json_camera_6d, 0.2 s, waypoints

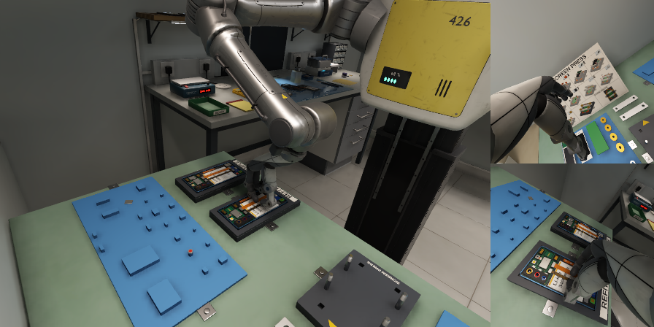R 34 94 652, -7 96 26, -62 -25 74, 2, tips 17 36 122, 19 63 123, 7 46 80, -11 43 71. L 245 66 159, -7 86 50, 75 -28 59, 104, tips 9 10 133, 25 -112 135, 7 -113 135, -11 -113 131. Base. Camera 1229, 7 -86 -50
{"right": {"position": [0.034, 0.094, 0.652], "rotation": [-0.778, 0.113, -0.619, -0.625, -0.248, 0.740], "gripper": 0.002, "thumb": [0.017, 0.036, 0.122], "index": [0.019, 0.063, 0.123], "middle": [0.007, 0.046, 0.080], "ring": [-0.011, 0.043, 0.071]}, "left": {"position": [0.245, 0.066, 0.159], "rotation": [-0.654, -0.421, 0.629, 0.753, -0.281, 0.595], "gripper": 0.104, "thumb": [0.009, 0.010, 0.133], "index": [0.025, -0.112, 0.135], "middle": [0.007, -0.113, 0.135], "ring": [-0.011, -0.113, 0.131]}, "base": [0.000, 0.000, 0.000]}

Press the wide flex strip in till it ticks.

{"right": {"position": [0.035, 0.089, 0.646], "rotation": [-0.779, 0.115, -0.616, -0.624, -0.243, 0.743], "gripper": 0.008, "thumb": [0.018, 0.036, 0.122], "index": [0.016, 0.074, 0.128], "middle": [0.007, 0.047, 0.080], "ring": [-0.011, 0.043, 0.071]}, "left": {"position": [0.244, 0.066, 0.159], "rotation": [-0.654, -0.421, 0.629, 0.753, -0.281, 0.595], "gripper": 0.104, "thumb": [0.009, 0.010, 0.133], "index": [0.025, -0.112, 0.135], "middle": [0.007, -0.113, 0.135], "ring": [-0.011, -0.113, 0.131]}, "base": [0.000, 0.000, 0.000]}
